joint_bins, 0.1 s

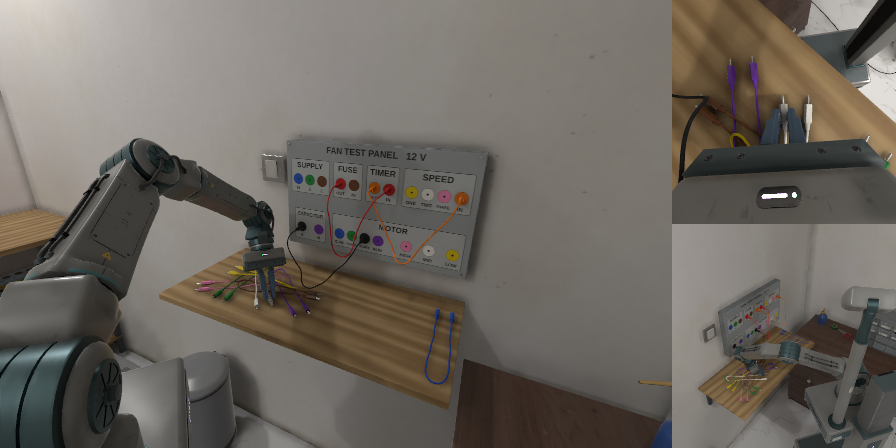R joints -79 62 -37 75 14 79 137, 382 416 21, -3 -53 -85, -100 5 0, 10. Torso joints 554. Base. Camera 212 -313 487, 42 84 -34, 90 -44 2

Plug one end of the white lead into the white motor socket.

124 121 126 138 126 126 128 0 128 128 128 128
